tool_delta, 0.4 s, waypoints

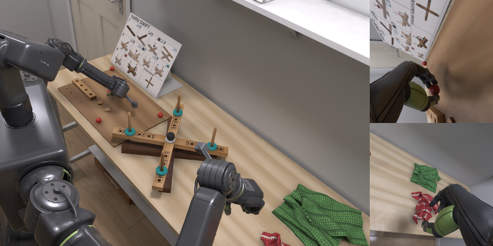R 201 704 458, -1 100 0, 91 1 42, 22, tips 15 21 124, 15 73 125, 7 44 74, -9 40 66, -21 39 59. L -276 981 1260, -63 71 31, -35 10 -93, 18, tips 15 -30 124, 24 -63 126, 7 -63 125, -10 -42 57, -22 -42 52. Base. Camera 1023, 6 67 74, 100 -9 0

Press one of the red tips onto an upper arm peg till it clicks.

R500500500500500500499t501500500i500500500m500500500r500500500l500500499 L507500506500500500485t501491498i499506498m500503499r500500500l500500501 B500500500
